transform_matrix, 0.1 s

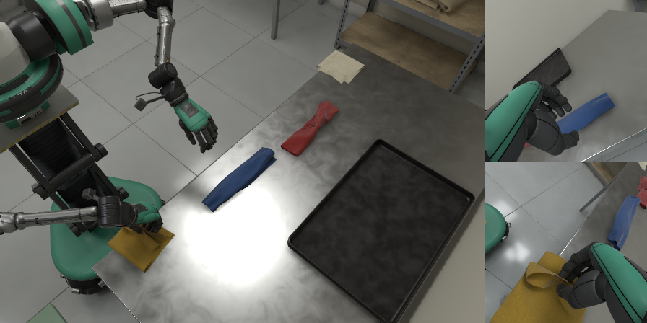R 492 17 32, 4 -22 -98, -13 97 -22, 7, tips 15 37 124, 21 59 125, 4 59 125, -13 59 122, -27 60 110. L 475 280 166, 17 -2 -98, -98 1 -17, 33, tips 15 -23 124, 21 -71 125, 4 -71 125, -13 -71 122, -28 -73 110. Base. Camera 1024 -128 1042, -39 42 -82, 74 67 0
right matrix: -0.991 -0.130 0.038 0.492 -0.135 0.967 -0.216 0.017 -0.008 -0.219 -0.976 0.032; gripper: 0.007; thumb: 0.015 0.037 0.124; index: 0.021 0.059 0.125; middle: 0.004 0.059 0.125; ring: -0.013 0.059 0.122; little: -0.027 0.060 0.110
left matrix: -0.015 -0.985 0.174 0.475 -1.000 0.012 -0.015 0.280 0.013 -0.174 -0.985 0.166; gripper: 0.033; thumb: 0.015 -0.023 0.124; index: 0.021 -0.071 0.125; middle: 0.004 -0.071 0.125; ring: -0.013 -0.071 0.122; little: -0.028 -0.073 0.110
base: 0.000 0.000 0.000

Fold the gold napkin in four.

right matrix: -0.991 -0.131 0.029 0.492 -0.134 0.981 -0.143 0.023 -0.009 -0.146 -0.989 0.029; gripper: 0.020; thumb: 0.015 0.028 0.125; index: 0.021 0.065 0.125; middle: 0.004 0.065 0.125; ring: -0.013 0.066 0.122; little: -0.027 0.067 0.110
